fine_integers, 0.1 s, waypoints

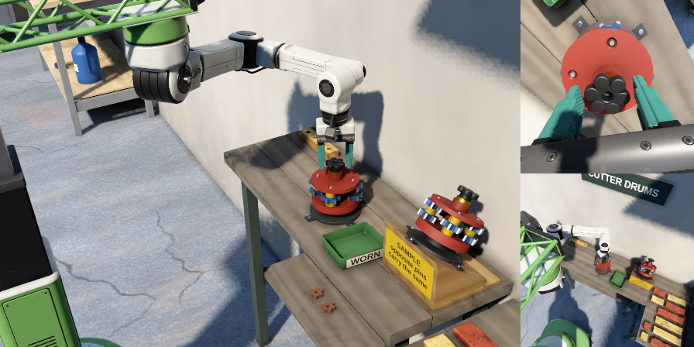R 725 -106 153, 0 0 -100, -88 47 0, 60. Base. Camera -23 -1310 990, 34 78 -52, 90 -44 -7
72480,-10595,15261,16086,-26949,-16,5956,0,0,0

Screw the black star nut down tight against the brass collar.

72504,-10545,15284,18261,-25522,-13,3356,43,26,-1
